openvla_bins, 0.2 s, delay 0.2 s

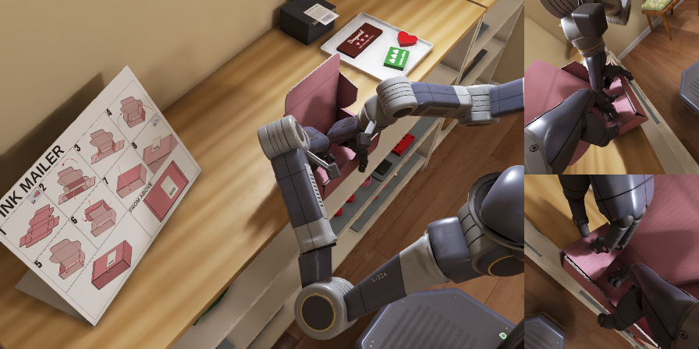R 192 -26 1284, 15 70 69, -85 -26 45, 62, tips 15 8 124, 24 86 126, 7 85 125, -10 41 66, -21 39 60. L 98 -13 1204, -8 55 83, -61 63 -48, 10, tips 16 -36 122, 23 -62 124, 6 -62 124, -10 -41 61, -21 -40 55. Base. Camera 1816, 1 -62 -79

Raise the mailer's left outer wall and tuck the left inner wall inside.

129 130 128 127 129 126 169 128 128 128 128 128 128 128 128 128 128 128 128 128 128 128 126 131 126 149 143 119 86 128 128 128 128 127 128 128 128 128 128 128 128 128 128 129 128 128 128
